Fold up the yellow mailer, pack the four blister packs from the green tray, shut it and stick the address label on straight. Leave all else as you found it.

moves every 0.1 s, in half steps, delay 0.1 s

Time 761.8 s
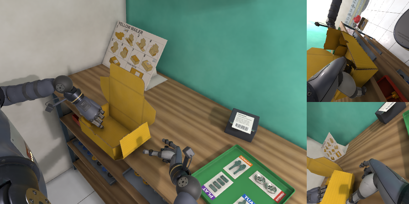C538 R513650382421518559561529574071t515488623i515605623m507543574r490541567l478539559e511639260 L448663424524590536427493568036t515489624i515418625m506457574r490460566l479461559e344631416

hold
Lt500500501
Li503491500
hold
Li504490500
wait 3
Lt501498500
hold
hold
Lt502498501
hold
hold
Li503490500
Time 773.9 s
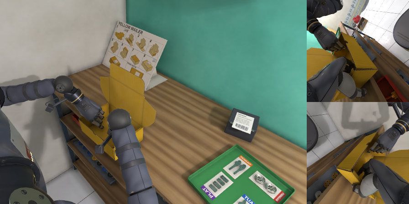C538 R484659392546588515429526565012t515527623i515565624m507543569r490541562l479540556e508641304 L448664424524590536427492568040t514493624i513417624m506456572r491460564l479461558e345631416

Rm500500497r499500497l500501498 Lt501491500i502507501m500500497r500500497l500500498
Rt502508499i501497500m500500497r500500497l500501498 Lr500500497
Rt502516495i502489497 Lt501496500i502504500m500500497r500500497l501499498
R504506502t502518495l501500500 Lt501499500i502503500m500500498r500499498l501499498
R506506501t502520494i502486496m500500501r500500501 Lt501500500i502502500m500500499r500499499
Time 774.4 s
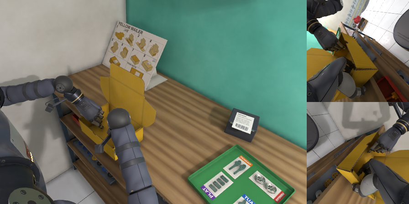C538 R484659392546588515429526565011t515528624i516564624m507544566r490542558l478541553e508641305 L448664424524590536427493568035t514487624i513418625m506456569r490460561l479460556e344631416

R506506498t502521494i502485496l501499501 Lt501501501m500500501r500500501l500501500
Rt502521493i502484495 Li502501501l500501501
R507508500t503521493i503482494 Lm500500502r500500502l500501502
R509508499t503522493i503480494 Lt502499500i502501501m500500502r500500502
R509506499t503523492i504480493
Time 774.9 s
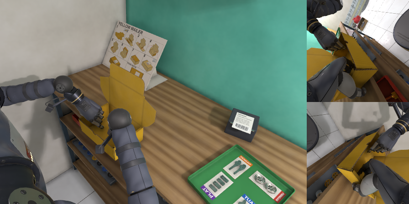C538 R484659391546588515428526565009t515530624i515565624m507544566r490541559l479540554e509641304 L448664424524590536427492568039t514491624i513418625m506456570r490459562l479461556e345631417

R508506497t503523492i504479493 Lt502496500i502503500
R509506496t503524491i504477492l500500499 Lt501497500i502502500
R509506496i504476491
Rt503525490i504474490m500500499r500501499 Lt501499500i502501501
Ri504473489
